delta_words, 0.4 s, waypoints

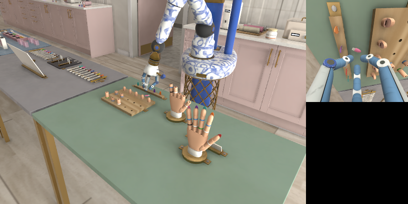R -25 572 1198, -23 97 2, -94 -21 -27, 20, tips 0 -18 147, 16 9 146, -15 9 146. Base. Camera 622, 1 49 87, 100 -2 0

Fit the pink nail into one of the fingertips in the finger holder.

R right 1 down 1 near 2 tipnear 1 ccw 27 tipright 3 open 1t500500499i500500500m500500500 B500500500
